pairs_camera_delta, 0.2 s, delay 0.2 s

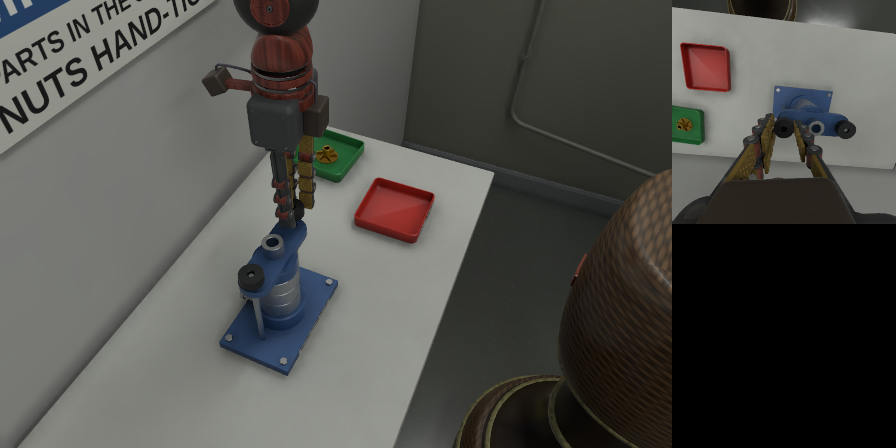R -58 -27 683, -1 69 73, -28 70 -66, 30. Camera 670, 0 -68 -73

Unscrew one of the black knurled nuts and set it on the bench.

position x=+26 y=+1 z=-43 rotation rx=+0.0 ry=+18.4 rz=+20.0 grip=-5
